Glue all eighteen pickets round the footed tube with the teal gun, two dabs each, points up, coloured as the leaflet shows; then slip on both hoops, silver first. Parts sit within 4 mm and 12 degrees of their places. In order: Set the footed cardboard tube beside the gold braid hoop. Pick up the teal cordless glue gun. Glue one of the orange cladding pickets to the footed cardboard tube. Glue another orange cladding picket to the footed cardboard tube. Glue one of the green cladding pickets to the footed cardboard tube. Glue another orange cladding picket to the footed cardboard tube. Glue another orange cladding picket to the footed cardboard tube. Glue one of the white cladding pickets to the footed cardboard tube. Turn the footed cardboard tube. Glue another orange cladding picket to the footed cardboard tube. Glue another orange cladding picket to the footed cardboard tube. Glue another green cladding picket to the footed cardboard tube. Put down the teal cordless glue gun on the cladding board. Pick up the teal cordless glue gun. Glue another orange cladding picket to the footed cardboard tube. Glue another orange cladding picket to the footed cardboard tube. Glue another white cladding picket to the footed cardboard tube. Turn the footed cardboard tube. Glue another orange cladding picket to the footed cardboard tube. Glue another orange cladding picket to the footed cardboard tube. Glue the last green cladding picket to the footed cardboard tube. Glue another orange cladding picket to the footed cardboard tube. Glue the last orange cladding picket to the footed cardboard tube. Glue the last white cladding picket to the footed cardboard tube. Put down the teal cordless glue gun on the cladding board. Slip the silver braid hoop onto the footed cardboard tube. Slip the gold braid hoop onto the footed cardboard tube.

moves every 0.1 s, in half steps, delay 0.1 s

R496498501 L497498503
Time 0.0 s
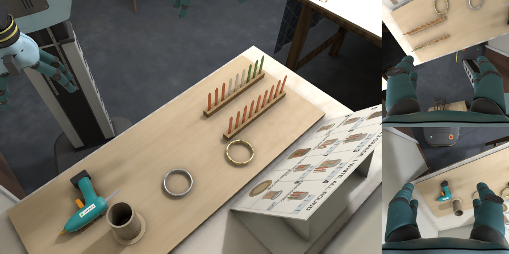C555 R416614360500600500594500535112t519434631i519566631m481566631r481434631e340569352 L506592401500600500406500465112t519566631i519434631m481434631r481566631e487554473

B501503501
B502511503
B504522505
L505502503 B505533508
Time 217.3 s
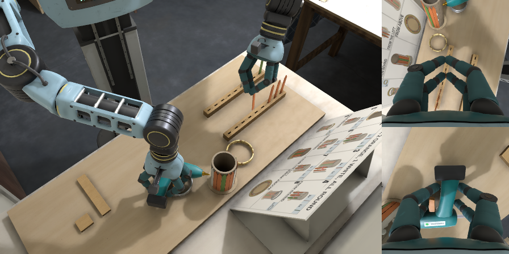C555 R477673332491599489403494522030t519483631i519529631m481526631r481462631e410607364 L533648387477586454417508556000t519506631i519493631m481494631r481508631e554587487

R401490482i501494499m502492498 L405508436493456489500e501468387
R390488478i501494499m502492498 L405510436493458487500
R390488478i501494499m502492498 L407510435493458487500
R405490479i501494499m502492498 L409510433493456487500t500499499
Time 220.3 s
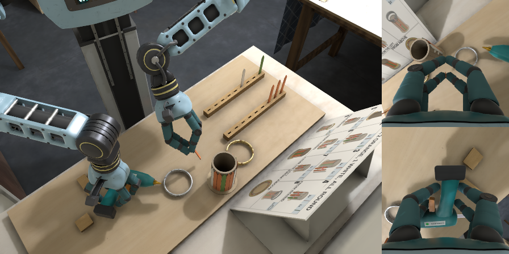C555 R448671325492599489403494522030t519483631i519529631m481526631r481462631e381606356 L495655346533580450406530485000t519507631i519494630m481494631r481508631e530585422

Ri502494499m502492498 L528514436e480512484
Ri502494499m502492498 L523512449
R499496504i502494499m502492498 L517510467
Ri502494499m502492498 L512508481
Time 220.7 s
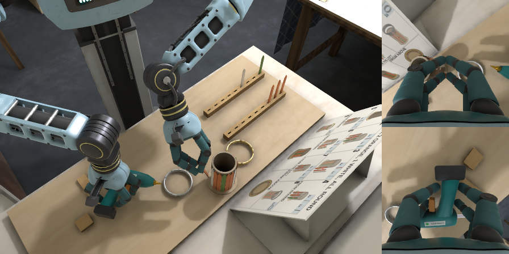C555 R448671325492599489403494522030t519483631i519529631m481526631r481462631e381606356 L499657337533580450406530485000t519507631i519494630m481494631r481509631e528586419

Ri502494499m502492498 L508506490
Ri502494499m502492498 L505504495t500497499
Ri502494499m502492498 L504504499
Ri502494499m502492498 L500502502500500498500t500499499i500503499m500503499r500496499
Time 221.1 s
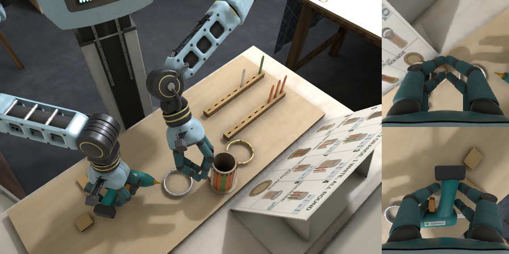C555 R448671325492599489403494522030t519483631i519529631m481526631r481462631e381606356 L500659334533580450406530485000t519506631i519494630m481494631r481508631e527588419

Ri502494499m502492498 L497500503502500489500t500504500i500497500m500497500r500501500
Ri502494499m502492498 L492498502504500481500t500511500i500490500m500490500r500508500
Ri502494499m502492498 L492496500505500468500t500512500i500487500m500487500r500511500
Ri502494499m502492498 L492494502507500459500r500510500
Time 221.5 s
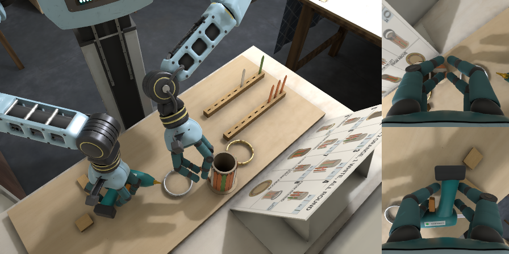C555 R448671325492599489403494522030t519483631i519529631m481526631r481462631e381606356 L500659334538578451408536485009t519513631i519488630m481488631r481512631e525588417

Ri502494499m502492498 L492494502508500453500t500505500
Ri502494499m502492498 L492492502507500451500e428502465
Ri502494499m502492498 L497492503507500451500e429506469
Ri502494499m502492498 L503490503507500457500e444500480
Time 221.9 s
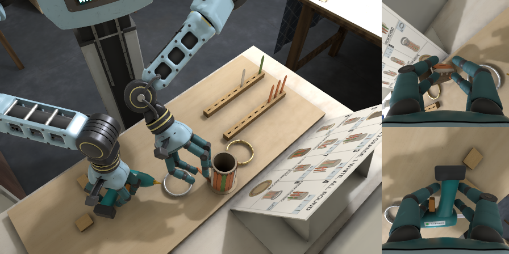C555 R448671325492599489403494522030t519483631i519529631m481526631r481462631e381606356 L499657334561565455423563488024t519520631i519480631m481480631r481520631e512588411

Ri502494499m502492498 L514490507504500472500
Ri502494499m503492498 L524490507
Ri502494499m503492498 L531492509
Ri502494499m503492498 L530494507e525506509
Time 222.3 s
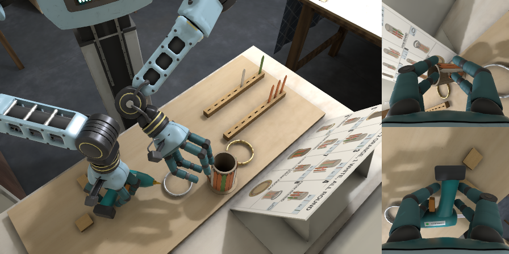C555 R448671325492599489403494522030t519483631i519529631m481526631r481462631e381606356 L502656335568558456431572489024t519520631i519480631m481480631r481520631e510587410

Ri502494499m503492498 L522496507e522514507
Ri502494499m503492498 L513500505e518520506
Ri502494499m503492498 L507498504e509510504
Ri502494499m503492498 L505500505
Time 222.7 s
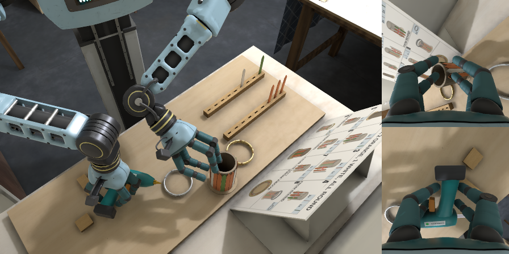C555 R448671325492599489403494522030t519483631i519529631m481526631r481462631e381606356 L506656335568558456431572489024t519520631i519480631m481480631r481520631e513589411

Ri502494499m503492498 L505498503
Ri502494499m503492498 L505498503
Ri502494499m503492498 L505498503
Ri502494499m503492498
